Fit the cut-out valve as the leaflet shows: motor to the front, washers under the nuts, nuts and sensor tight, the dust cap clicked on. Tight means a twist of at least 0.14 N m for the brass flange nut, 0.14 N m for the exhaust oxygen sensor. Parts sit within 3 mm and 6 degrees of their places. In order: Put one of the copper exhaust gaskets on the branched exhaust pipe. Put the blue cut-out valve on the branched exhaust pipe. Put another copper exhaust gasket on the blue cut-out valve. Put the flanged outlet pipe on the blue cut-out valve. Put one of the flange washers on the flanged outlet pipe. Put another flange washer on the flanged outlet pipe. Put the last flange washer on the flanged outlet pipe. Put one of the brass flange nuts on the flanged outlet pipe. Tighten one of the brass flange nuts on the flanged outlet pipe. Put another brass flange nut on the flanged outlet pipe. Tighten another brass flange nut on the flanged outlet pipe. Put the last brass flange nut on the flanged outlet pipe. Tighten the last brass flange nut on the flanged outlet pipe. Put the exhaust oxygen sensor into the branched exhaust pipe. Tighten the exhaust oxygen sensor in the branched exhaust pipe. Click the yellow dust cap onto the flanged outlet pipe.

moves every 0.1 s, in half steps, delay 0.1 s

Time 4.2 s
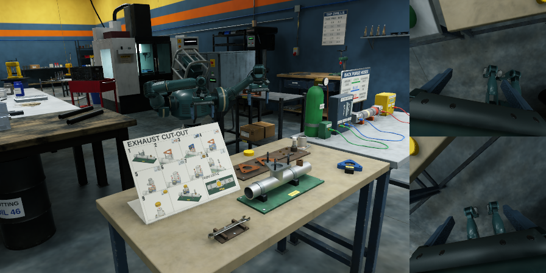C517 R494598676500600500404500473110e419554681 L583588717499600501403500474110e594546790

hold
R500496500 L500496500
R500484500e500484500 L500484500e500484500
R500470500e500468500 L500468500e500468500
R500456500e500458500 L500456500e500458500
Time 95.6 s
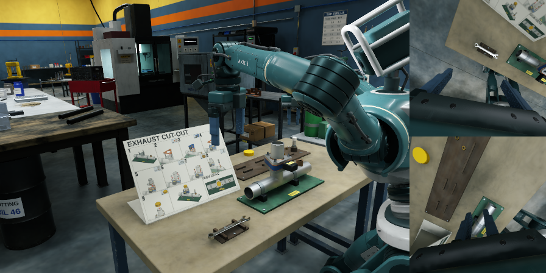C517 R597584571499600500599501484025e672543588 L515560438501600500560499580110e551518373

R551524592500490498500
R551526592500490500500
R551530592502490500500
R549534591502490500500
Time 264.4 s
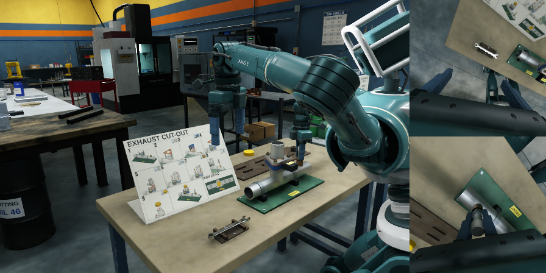C517 R598615544499600500500500400022e658550589 L515559438501600500560500580110e551518374

R498500504500610498500
R498500504500610498500
R500500504500610498500e502492500
R500500504500608500500
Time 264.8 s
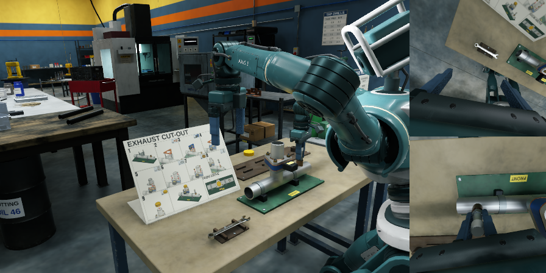C517 R598615544500600500427500431022e658550589 L515559438501600500560500580110e551518373

R500500504500608498500
R500500504500610498500
R500500502502602500500
R500500502500564500500
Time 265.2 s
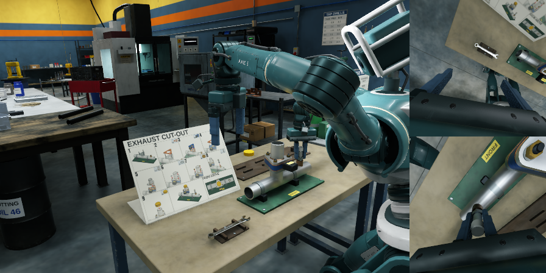C517 R598615544500600500400500494022e658549589 L515559438501600500560500580110e551518373

R500500504500516498510
R500500504500460498508e500494500
R498500502500416500500
R498500498500394500500
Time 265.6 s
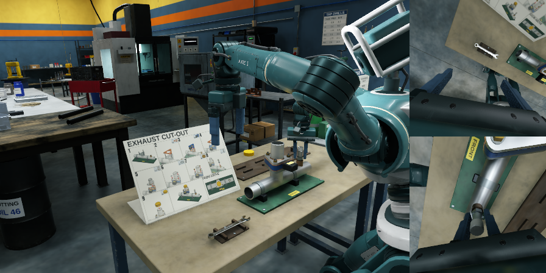C517 R598615545500600500402500520030e658549589 L515559438501600500560500580110e551518374

R500500498500390500500
R500500500500390500500e500500500
R500500500500392500500
R498500498498392500500
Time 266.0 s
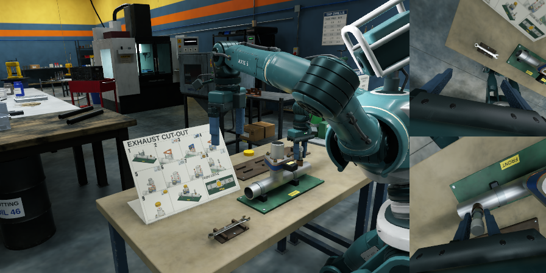C517 R598615545500600500417500444030e658550589 L515559438501600500560500580110e551518373

R498500498498392500500e500500500
R500500500500392500500
R500500500500390500500
R500500498500390500500
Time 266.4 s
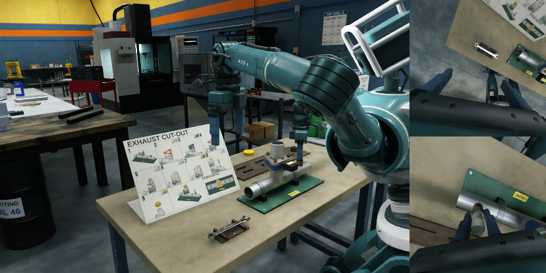C517 R598615544500600500482500402030e658550589 L515559438501600500560500580110e551518373

R500500500500392500500e500498500
R500500500500392500500
R500500498498392500500
R500500498498390500500
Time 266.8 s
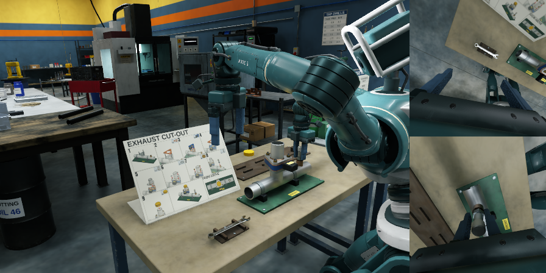C517 R598615544500600501559501419030e658550589 L515559438501600500560500580110e551518373

R502500500500390500500e498498498
R502500500500392500500
R502500500500392500500
R502500500500392500500
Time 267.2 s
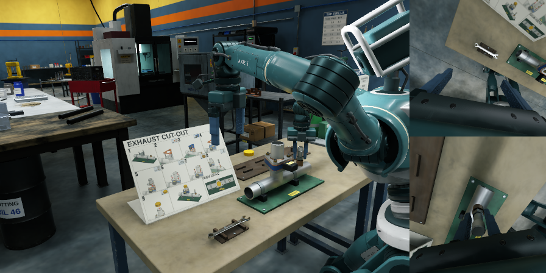C517 R598615544500600500599500486030e658551589 L515559438501600500560500580110e551518373

R502500500500390498500e498500500
R500500500500390498500
R500500500500392500500
R502500500498392500500e506500502
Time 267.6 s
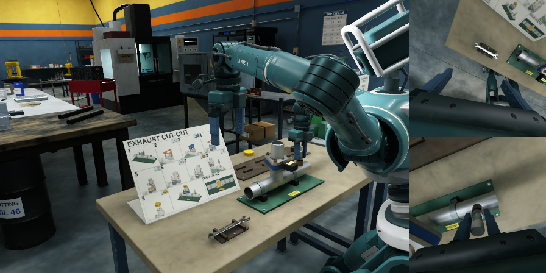C517 R598615544500600500578500562030e658551589 L515559438501600500560500580110e551518373

R502500502498392500500
R500500502500392500500
R500500502500398500500
R500500500500436500500
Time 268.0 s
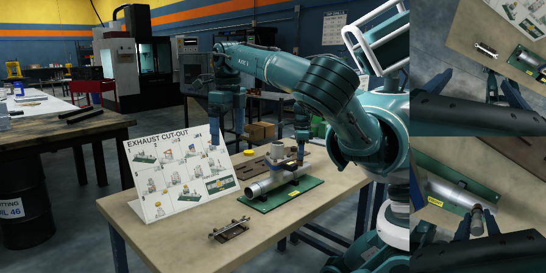C517 R599615544500600500510500600030e659552589 L515559438501600500560500580110e551518373

R500500500500476500500
hold
hold
R500500500500546500489e498492498
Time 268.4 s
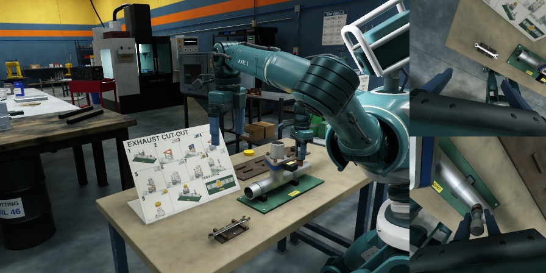C517 R599615544500600500481500598030e659553589 L515559438501600500560500580110e551518373

R500500498500590500500
R500500498500608500500
R498500500500610500500
R498500500500610500500e496494498
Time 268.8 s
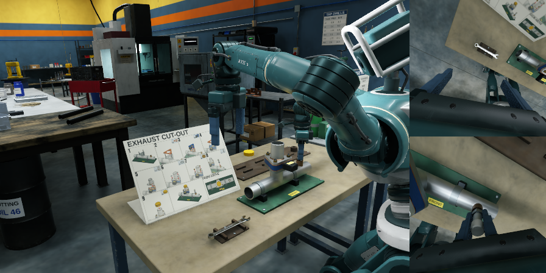C517 R599615544500600500522500597021e659552589 L515559438501600500560500580110e551518373

R498500500502608500500
R498500500502608500500
R498500500502610500500
R498500502502610500500e496494498
